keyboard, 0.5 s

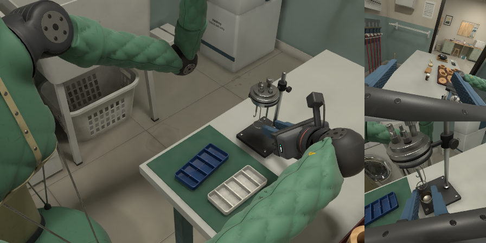R 191 614 629, -38 47 80, 90 0 43, 24. L 195 306 918, 76 7 -64, -64 0 -77, 110. Camera 698, -2 68 73, 100 2 0

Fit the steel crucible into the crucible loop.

R> a7 r2 w10 k2 q1 l1 x1
